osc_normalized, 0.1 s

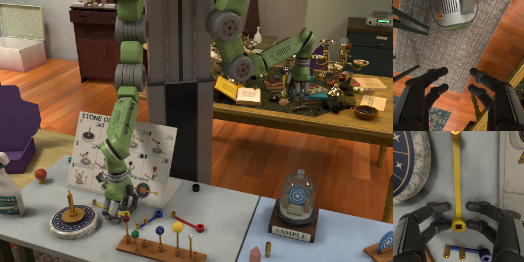R 389 -282 -3, 0 0 -100, -75 66 0, 24, tips 18 -20 130, 18 20 130, -18 20 130, -18 -20 130. L 22 480 194, 0 0 -100, -98 18 0, 40, tips 18 28 147, 18 -28 147, -18 -28 147, -18 28 146. Base. Camera 1447 -259 847, -87 19 -46, 21 98 0

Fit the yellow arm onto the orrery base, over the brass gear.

[0.000, 0.000, 0.000, 0.000, 0.000, 0.000, 0.71, 0.000, 0.006, 0.000, 0.000, -0.008, -0.001, 0.000, 0.012, -0.001, 0.000, -0.012, -0.001, 0.000, 0.000, 0.000, 0.000, 0.000, 0.000, 0.36, 0.000, 0.000, 0.000, 0.000, 0.000, 0.000, 0.000, 0.000, 0.000, 0.000, 0.000, 0.000, 0.000, 0.000, 0.000]
